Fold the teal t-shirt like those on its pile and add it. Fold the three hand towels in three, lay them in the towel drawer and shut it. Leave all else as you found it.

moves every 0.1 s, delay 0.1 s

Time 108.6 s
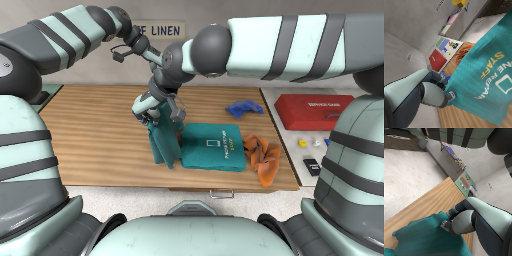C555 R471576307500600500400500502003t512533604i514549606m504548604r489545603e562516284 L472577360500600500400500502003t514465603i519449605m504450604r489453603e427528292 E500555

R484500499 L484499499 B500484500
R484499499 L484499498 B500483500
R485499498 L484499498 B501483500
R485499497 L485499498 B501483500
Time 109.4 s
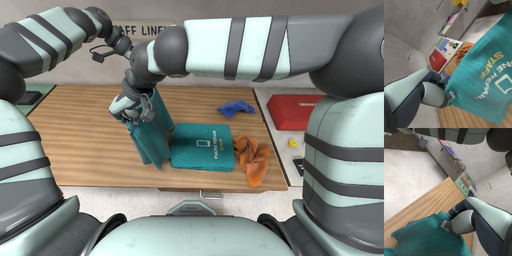C555 R455576307500600500400500502003t512533604i514549606m504548604r489545603e547517285 L457577360500600500400500502003t514465603i519449605m504450604r489453603e422528289 E500555

R485499499 L485499498 B500484500
R486499498 L486499498 B501484500
R486499498 L486499498 B500485500
R487499499 L487499498 B500485500
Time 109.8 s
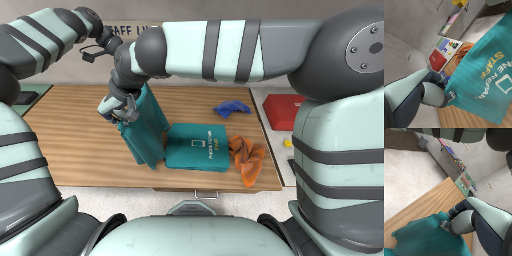C555 R449576307500600500400500502003t512533604i514549606m504548604r489545603e541518285 L451577360500600500400500502003t514465603i519449605m504450604r489453603e419529289 E500555

R488499498 L488499498 B500486500
R488499498 L488499498 B500486500
R489499499 L489499498 B500487500
R490499499 L490499498 B500488500
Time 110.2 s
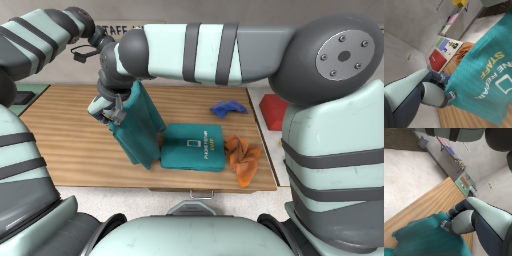C555 R444576307500600500400500502003t512533604i514549606m504548604r489545603e536519284 L445577359500600500400500502003t514465603i519449605m504450604r489453603e418529288 E500555

R491499498 L491499498 B501490500
R492499498 L492499498 B500491500
R493499499 L492499499 B500492500
R494500498 L494499498 B500493500
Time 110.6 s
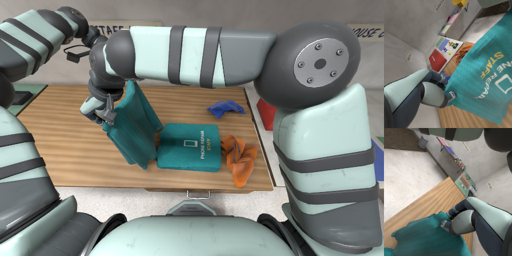C555 R439576307500600500400500502003t512533604i514549606m504548604r489545603e531520284 L441577359500600500400500503003t514465603i519449605m504450604r489453603e417530288 E500555

R496499498 L496499498 B500494500
R497499499 L497499498 B500495500
R498499499 L498499498 B500496500
hold
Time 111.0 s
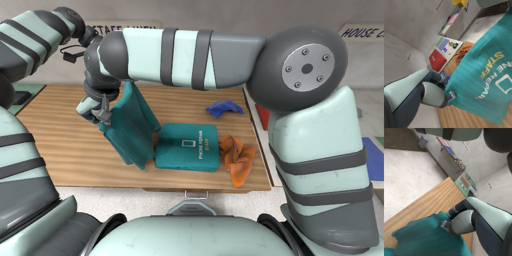C555 R437576306500600500400500502003t512533604i514549606m504548604r489545603e529521283 L439577359500600500400500502003t514465603i519449605m504450604r489453603e416530288 E500555

R500499499
hold
R501499498
hold
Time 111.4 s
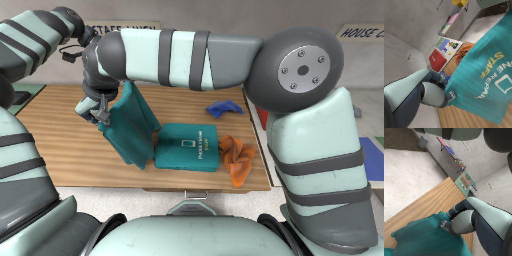C555 R437576307500600500400500502003t512533604i514549606m504548604r489545603e529521283 L438577359500600500400500502003t514465603i519449605m504450604r489453603e416530288 E500555

hold
L502499498
hold
hold
hold
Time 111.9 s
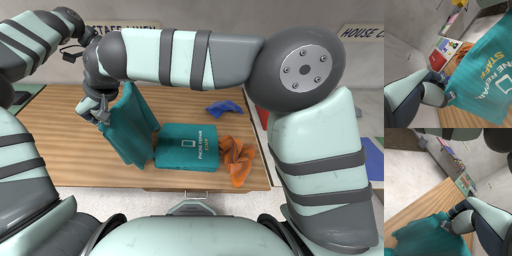C555 R437576306500600500400500502003t512533604i514549606m504548604r489545603e529521283 L439577359500600500400500502003t514465603i519449605m504450604r489453603e416530288 E500555

hold
hold
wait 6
R507499500 L507498500
R512499502 L513498502
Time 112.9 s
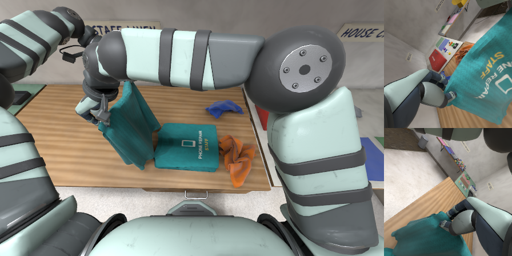C555 R438576307500600500400500502003t512533604i514549606m504548604r489545603e530521283 L439577360500600500400500502003t514465603i519449605m504450604r489453603e417530288 E500555

R516498503 L516498503
R516498503 L516498503
R515498503 L515498502
R514498503 L513498502
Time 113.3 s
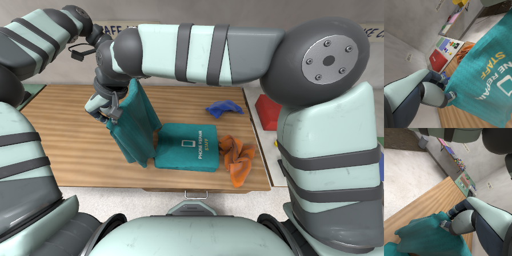C555 R443576308500600500400500502003t512533604i514549606m504548604r489545603e534520284 L445577361500600500400500503003t514465603i519449605m504450604r489453603e419531289 E500555

R514498502 L513498502
R515499502 L515499502
R517504501 L518503501
R520509499 L520508499
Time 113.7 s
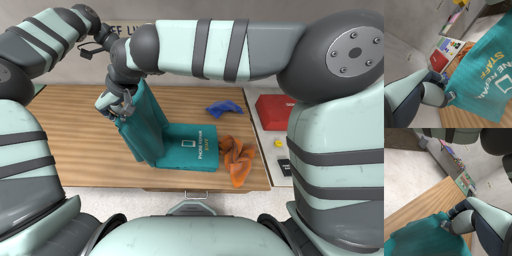C555 R449576310500600500400500502003t512533604i514549606m504548604r489545603e539519285 L450577363500600500400500502003t514465603i519449605m504450604r489453603e422531291 E500555

R521512499 L520512498
R520512498 L520512498
R520512498 L520512498
R520512498 L520512498
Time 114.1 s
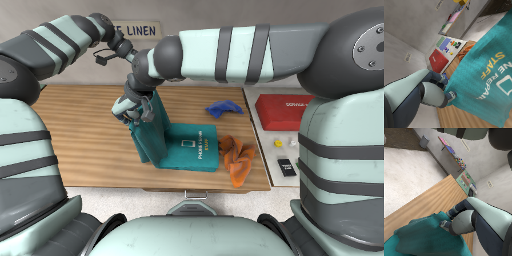C555 R458582310500600500400500502003t512533604i514549606m504548604r489545603e548519287 L459583363500600500400500502003t514465603i519449605m504450604r489453603e424532293 E500555

R519513498 L519513498
R518515498 L518514498
R517515498 L517515498
R517515498 L517516498
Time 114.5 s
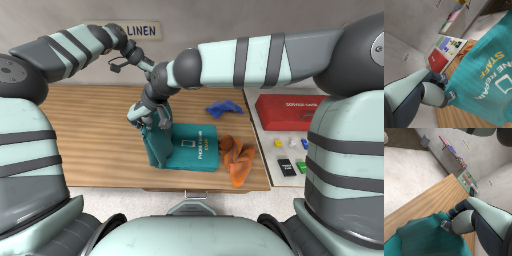C555 R464587310500600500400500502003t512533604i514549606m504548604r489545603e553519288 L466588363500600500400500503003t514465603i519449605m504450604r489453603e425532294 E500555

R517515499e514508507 L517515498
R517516498 L518515498
R518516498 L518515498
R518515498 L517515498
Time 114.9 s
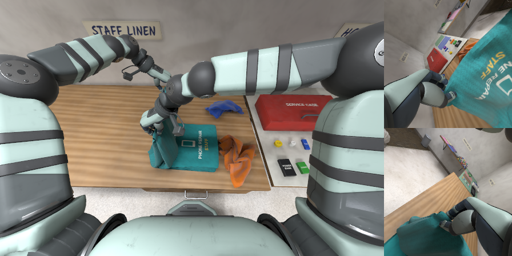C555 R471594309500600500400500502003t512533604i514549606m504548604r489545603e559522290 L473595363500600500400500502003t514465603i519449605m504450604r489453603e427534296 E500555

R517515498 L516515498
R516515498 L517515498
R517515498 L517515498
R517515498 L517515498
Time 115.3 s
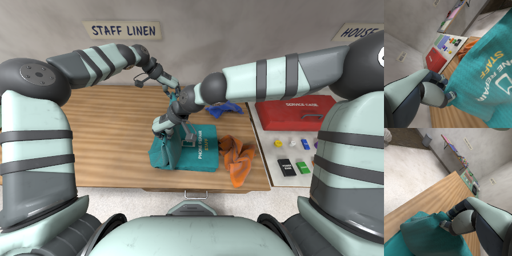C555 R478601309500600500400500502003t512533604i514549606m504548604r489545603e564524291 L480602362500600500400500502003t514465603i519449605m504450604r489453603e430537298 E500555

R517516498 L517516498
R516516498 L517515498
R517515499 L516515498
R517515498 L516515498
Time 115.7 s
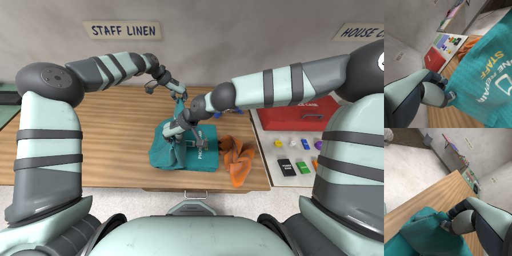C555 R485608309500600500400500502003t512533604i514549606m504548604r489545603e569527292 L487609362500600500400500502003t514465603i519449605m504450604r489453603e434540301 E500555

R517516498 L516516498
R516516498 L517515498
R516515499 L517515498
R516515498 L516515498
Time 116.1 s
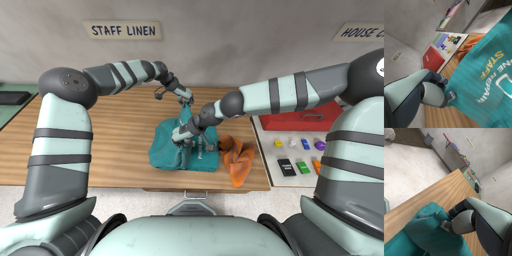C555 R492615309500600500400500502003t512533604i514549606m504548604r489545603e574530293 L494616362500600500400500502003t514465603i519449605m504450604r489453603e438544303 E500555

R516515498 L516515498
R516516498 L516515498
R516516499 L516516498
R515516498e513514503 L515516499
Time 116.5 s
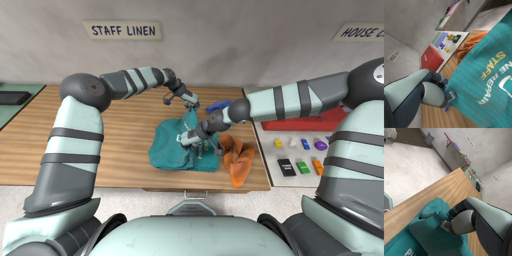C555 R500623309500600500400500502003t512533604i514549606m504548604r489545603e580535294 L502624362500600500400500502003t514465603i519449605m504450604r489453603e444550306 E500555

R515516498 L515516498
R516515498 L515515498
R516515499 L516515498
R515515499 L515516498
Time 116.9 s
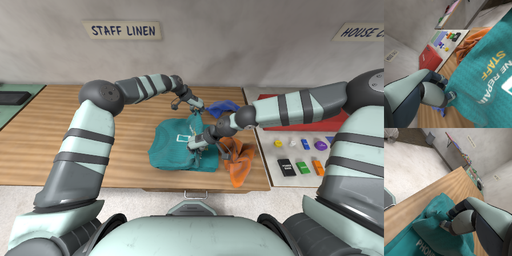C555 R506629308500600500400500502003t512533604i514549606m504548604r489545603e584539294 L508630362500600500400500502003t514465603i519449605m504450604r489453603e447554307 E500555

R515516498 L515516498
R515516498 L515516498
R515516498 L515515498
R516516498 L515515498
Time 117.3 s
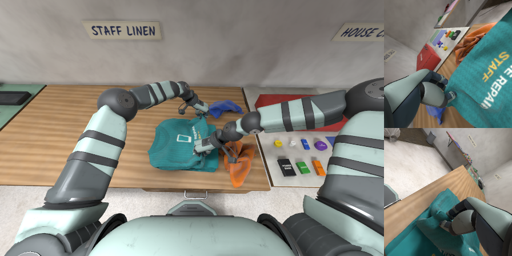C555 R513637308500600500400500502003t512533604i514549606m504548604r489545603e590544294 L515638361500600500400500502003t514465603i519449605m504450604r489453603e455561308 E500555

R515515499 L515515498
R515515499 L515516498
R515516498 L515516498
R514515498 L514515498
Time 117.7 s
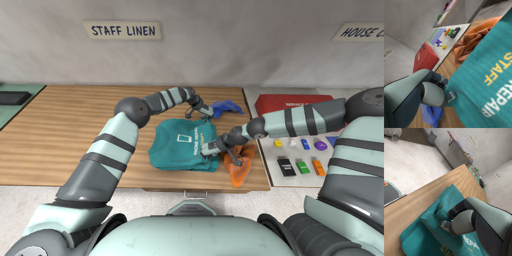C555 R519643308500600500400500502003t512533604i514549606m504548604r489545603e593548293 L521645361500600500400500503003t514465603i519449605m504450604r489453603e460567308 E500555

R512513499 L512512498
R510510499 L509509498
R509509498 L508508498
R508508498 L508508498
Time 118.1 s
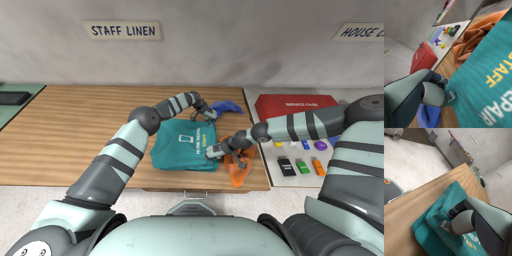C555 R525650308500600500400500502003t512533604i514549606m504548604r489545603e597552292 L527651361500600500400500503003t514465603i519449605m504450604r489453603e467576306 E500555

R509508499 L508508498
R509508499 L508508498
R509509499 L508508497
R508508499 L507506495
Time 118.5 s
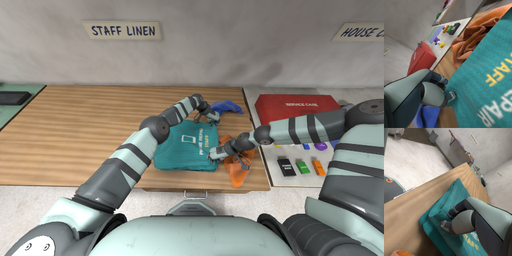C555 R529653308500600500400500502003t512533604i514549606m504548604r489545603e599554291 L531654361500600500400500502003t514465603i519449605m504450604r489453603e472582304 E500555

R505505499r501494497 L504503495
hold
hold
hold
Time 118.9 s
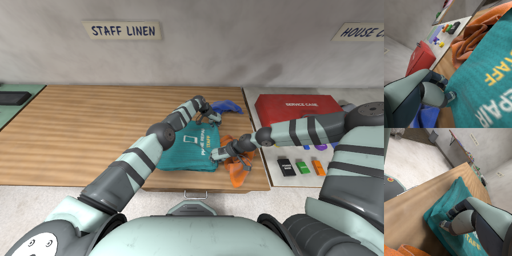C555 R531655308500600500400500502003t512533604i514549606m504548604r489544603e600555291 L533656361500600500400500502003t514465603i519449605m504450604r489452603e476587302 E500555

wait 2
R499499499
R498499500
hold
R499500499
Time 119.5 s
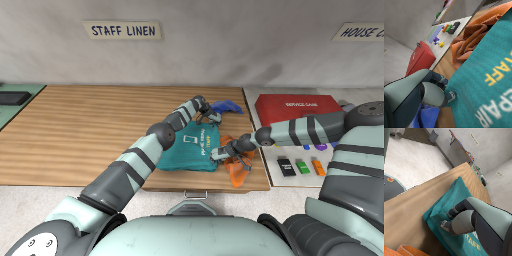C555 R531655308500600500400500502003t512533604i514549606m504547604r489544602e600555291 L533656361500600500400500502003t514465603i519449605m504450604r489452603e476587302 E500555

hold
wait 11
R500499499t504526487r501496498 L499499498t502479490i498516494m500507498
R501499499t503516493i503487495m500497498r501500499 L500499497t501481491i498515495m500506498e505515494
R502500499t501501499i504498499m500502500r500506500 Lt500487494i499511496m500505498r500501499e502512496
